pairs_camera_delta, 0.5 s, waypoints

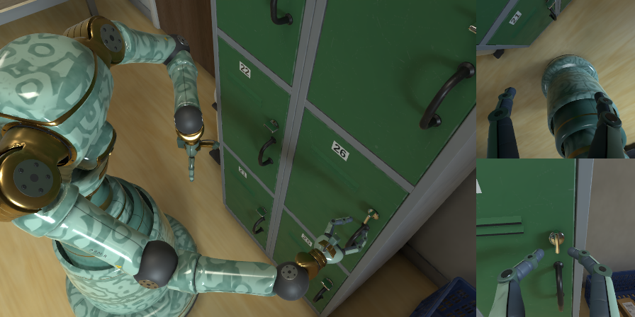R 230 134 731, 79 -49 36, 61 64 -46, 26, tips 0 -18 97, 0 18 97. L -114 11 995, 0 58 81, -12 81 -58, 83, tips 0 50 96, 0 -49 97. Camera 1468, 0 -58 -81

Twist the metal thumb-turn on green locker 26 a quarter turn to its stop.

R: position x=+27 y=-13 z=+14 rotation rx=-0.1 ry=+0.0 rz=+0.1 grip=-21 thumb thumb_x=+0 thumb_y=+11 thumb_z=+0 index index_x=+0 index_y=-11 index_z=+0 | L: position x=+0 y=+0 z=+0
